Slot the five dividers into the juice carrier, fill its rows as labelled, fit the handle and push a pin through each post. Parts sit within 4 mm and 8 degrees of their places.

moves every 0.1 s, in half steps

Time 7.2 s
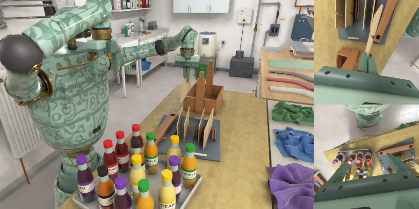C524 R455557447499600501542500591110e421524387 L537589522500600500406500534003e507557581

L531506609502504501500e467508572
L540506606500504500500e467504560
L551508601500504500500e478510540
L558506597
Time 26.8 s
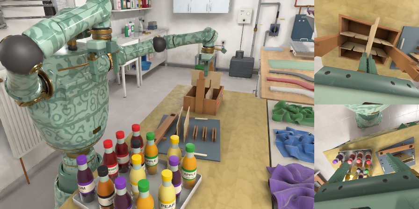C524 R455557447499600501542500591110e421524387 L570597564499600500460500408003e503554588

L498530499
L498542499
L500554500
L499566502
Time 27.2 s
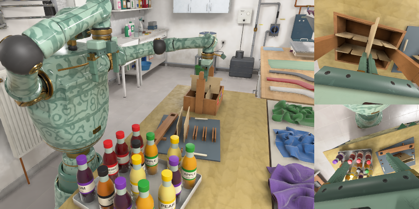C524 R455557447499600501542500591110e421524387 L570605564499600501460500408003e503558589

L499570502498500499500
L498562499
L498550499
L500536500
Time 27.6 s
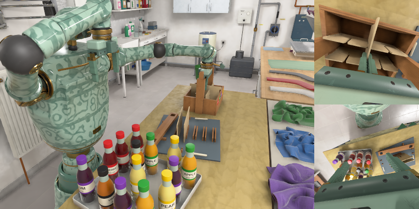C524 R455557447499600501542500591110e421524387 L570617564500600500460500408003e503564591

L499524502
L499510502
hold
hold
hold
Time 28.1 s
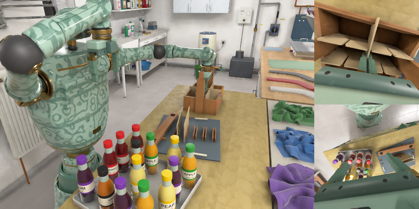C524 R455557447499600501542500591110e421524387 L570622564500600500460500408003e503565591

L500502500500500500513
hold
hold
hold
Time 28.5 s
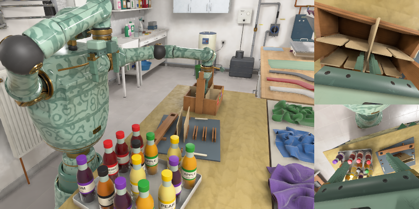C524 R455557447499600501542500591110e421524387 L570622564500600500460500408016e503565591

L497486501
L497464501
L495438497500506500500
L488418492500520500500
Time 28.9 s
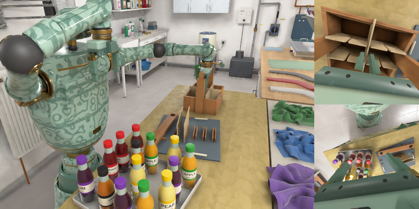C524 R455557447499600500542500591110e421524387 L569613563500600500457500410016e502563591

L476416479500530500500
L458432465500536500500
L440448450502538501500
L426460438502538501500
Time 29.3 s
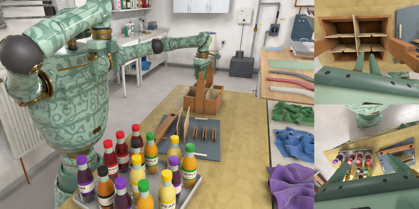C524 R455557447499600501542500591110e421524387 L560600556500600500436500423016e500558594

L421466431500538500505
L421470428499538502500
L427474425501538503500
L438478420501538503500
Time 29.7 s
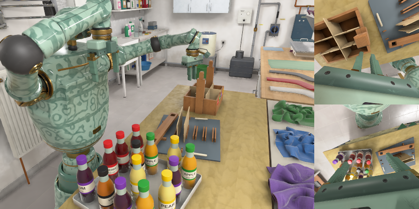C524 R455557447499600500542500591110e421524387 L545594541501600501417501444021e499555595

L448482412499538502500
L459486406499538502500
L471490399499538502500
L483494395499538502500
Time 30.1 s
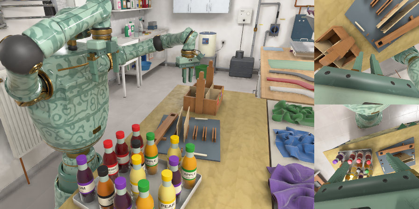C524 R455557447499600500542500591110e421524387 L537591521500600500405500468021e504552585

L491502395499538502500
L494510400500538500500
L496520413500538500500
L498534427498538499500
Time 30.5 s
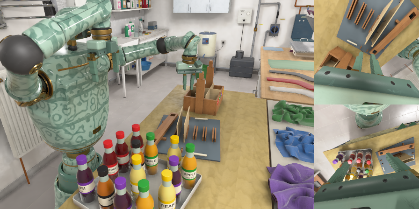C524 R455557447499600500542500591110e421524387 L536594501499600501400499495021e510552569

L498552441498538499500
L499568458498536499500
L499568476498532499500
L499556490498524499500
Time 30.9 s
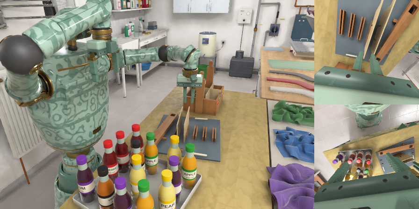C524 R455557447499600500542500591110e421524387 L536606494500600500402499518021e513562561

L499536497500514500500
L498516499500506500500
hold
hold
hold
